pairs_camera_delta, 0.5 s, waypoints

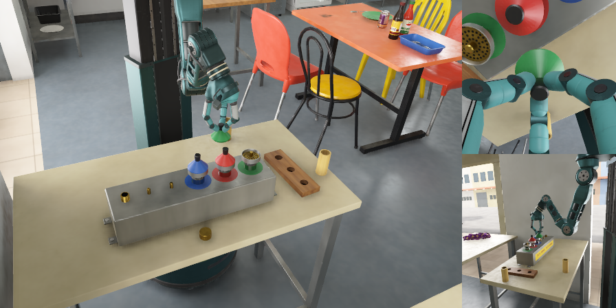R -28 -82 1133, -4 80 59, -79 -39 48, 11, tips 0 -13 152, 12 7 151, -12 7 151. Base. Camera 831, 3 -81 -59

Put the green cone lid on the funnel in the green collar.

position x=+81 y=+27 z=-11 rotation rx=+0.0 ry=-1.7 rz=-1.6 grip=-11 thumb thumb_x=+0 thumb_y=+10 thumb_z=-5 index index_x=-11 index_y=-8 index_z=-6 middle middle_x=+11 middle_y=-8 middle_z=-7 | base forward=+0 left=+0 turn_left=+0.0
